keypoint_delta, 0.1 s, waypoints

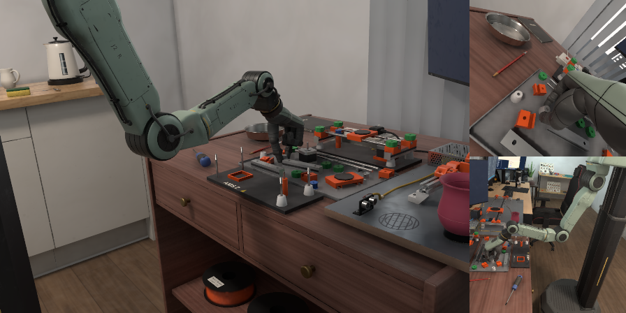R 123 385 1227, 0 100 0, 72 0 70, 4, tips 20 40 148, 21 73 150, 8 52 81, -13 49 72. Base. Camera 412, -2 30 96, 100 6 0

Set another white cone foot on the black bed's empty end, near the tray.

R461454480503501503497501496t502517495i503484495m500500496r500501497 B500500501
